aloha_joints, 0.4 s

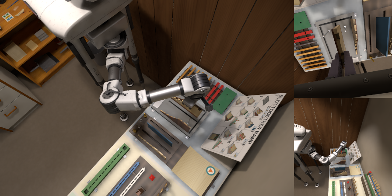R joints 44 106 -78 100 -70 100 -128, 717 70 249, -4 0 -100, 11 -99 0, 9. Torso joints 645. Base. Camera 871 -258 1106, -35 20 -91, 67 74 -9
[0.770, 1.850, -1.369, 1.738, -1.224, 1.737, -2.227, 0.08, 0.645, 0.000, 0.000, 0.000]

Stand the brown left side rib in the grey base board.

[0.544, 1.875, -1.405, 1.665, -1.197, 1.727, -2.078, 0.05, 0.645, 0.000, 0.000, 0.000]
